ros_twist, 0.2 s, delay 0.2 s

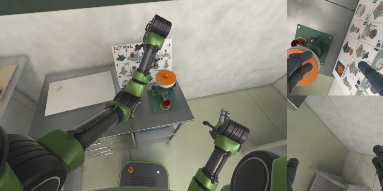R 388 -392 107, 69 -38 -62, 55 -30 78, 126, tips 0 -75 146, 12 74 147, -12 74 147. L 673 9 278, -2 1 -100, 87 49 -1, 80, tips 0 49 146, 12 -47 147, -12 -47 147. Base. Camera 104 4 778, 54 4 -84, 7 -100 0

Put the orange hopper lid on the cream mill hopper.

right_twist: {linear: {x: 0.000, y: 0.002, z: 0.001}, angular: {x: 0.00, y: 0.00, z: 0.00}}
right_gripper: {position: 0.126}
right_thumb: {thumb_x: 0.000, thumb_y: 0.000, thumb_z: 0.000}
right_index: {index_x: 0.000, index_y: 0.000, index_z: 0.000}
right_middle: {middle_x: 0.000, middle_y: 0.000, middle_z: 0.000}
left_twist: {linear: {x: 0.014, y: 0.029, z: -0.002}, angular: {x: 0.00, y: 0.00, z: 0.00}}
left_gripper: {position: 0.080}
left_thumb: {thumb_x: 0.000, thumb_y: 0.000, thumb_z: 0.000}
left_index: {index_x: 0.000, index_y: 0.000, index_z: 0.000}
left_middle: {middle_x: 0.000, middle_y: 0.000, middle_z: 0.000}
cmd_vel: {linear: {x: 0.000, y: 0.000}, angular: {z: 0.00}}
